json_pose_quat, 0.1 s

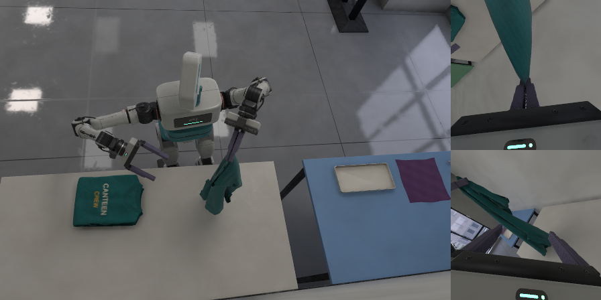R 425 -221 1278, 55 77 -32, 31 -54 -78, 128. L 540 43 1513, 72 -51 -46, 63 76 15, 3. Base. Camera 969 -224 2587, -39 22 -90, 26 96 12
{"right": {"position": [0.425, -0.221, 1.278], "rotation": [0.480, -0.811, 0.007, -0.335], "gripper": 0.128}, "left": {"position": [0.540, 0.043, 1.513], "rotation": [0.505, 0.328, 0.790, -0.114], "gripper": 0.003}, "base": [0.000, 0.000, 0.000]}

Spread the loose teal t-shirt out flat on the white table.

{"right": {"position": [0.425, -0.220, 1.276], "rotation": [0.511, -0.796, 0.039, -0.321]}, "left": {"position": [0.539, 0.045, 1.629], "rotation": [0.647, 0.288, 0.692, -0.143], "gripper": 0.000}}
